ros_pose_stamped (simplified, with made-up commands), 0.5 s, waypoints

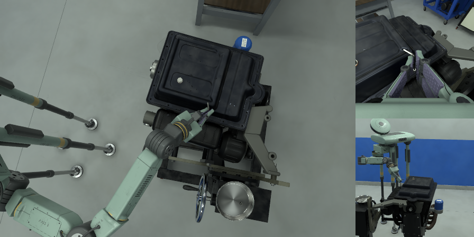R 396 730 1034, -6 80 -60, 100 7 0, 4. Camera 476 552 1885, -14 9 -99, 56 83 0
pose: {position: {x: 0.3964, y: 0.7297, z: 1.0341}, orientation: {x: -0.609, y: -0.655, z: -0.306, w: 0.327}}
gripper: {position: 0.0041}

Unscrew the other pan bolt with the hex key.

pose: {position: {x: 0.3907, y: 0.7327, z: 1.0337}, orientation: {x: -0.836, y: -0.321, z: -0.417, w: 0.157}}
gripper: {position: 0.0000}
